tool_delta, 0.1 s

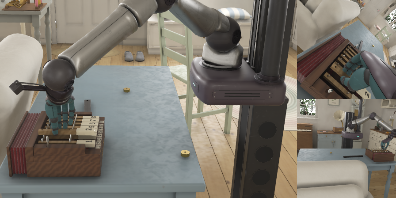R -248 532 1125, -1 100 7, -22 -7 97, 7, tips 15 35 124, 21 58 125, 4 56 125, -13 54 121, -28 55 109. Base. Camera 1431, 1 36 93, 100 -2 0

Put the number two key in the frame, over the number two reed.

R499501500501500501493t501515495i500491497m500496498r501498499l500500500
